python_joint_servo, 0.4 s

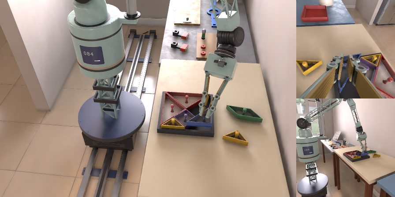R joints -70 54 106 104 -51 -25, 534 627 103, 71 -23 -66, -32 -95 0, 14. Torso joints 187. Camera 1414 556 1015, -71 -14 -69, -16 99 -4
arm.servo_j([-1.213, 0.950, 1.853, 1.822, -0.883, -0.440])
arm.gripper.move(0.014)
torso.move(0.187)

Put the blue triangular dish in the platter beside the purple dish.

arm.servo_j([-1.213, 0.957, 1.851, 1.817, -0.882, -0.432])
arm.gripper.move(0.000)
